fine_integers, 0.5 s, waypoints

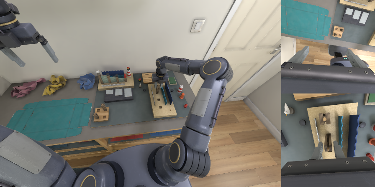R 559 -276 119, 0 0 -100, -13 -99 0, 30. L 482 293 497, 0 0 -100, 0 -100 0, 110. Base. Head -13 52. Camera 47 -17 746, 60 -14 -79, -22 -97 0
55941,-27618,11941,31336,-2090,-31,3037,48153,29284,49711,31409,-2,-19,11000,0,0,0,-2248,9079

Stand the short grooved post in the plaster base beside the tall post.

55955,-27610,13462,31342,-2085,-14,3212,48158,29272,49711,31408,-1,-3,11000,2,-2,1,-2257,9078
